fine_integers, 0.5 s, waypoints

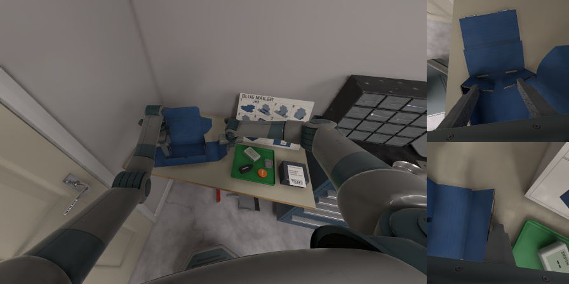R 690 -232 19, 26 -4 -97, -9 -100 1, 0. L 725 126 81, 1 0 -100, 99 -10 1, 82. Base. Head -12 50. Camera 128 -19 794, 63 -13 -77, -21 -98 0
69041,-23168,1881,30867,-1433,4093,0,72537,12628,8105,23251,21017,154,8184,0,0,0,-2092,8730

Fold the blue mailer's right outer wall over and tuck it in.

68538,-15905,7881,32524,-1944,5405,1500,72480,12702,7089,23164,21167,30,8224,-6,-14,-1,-2018,8676
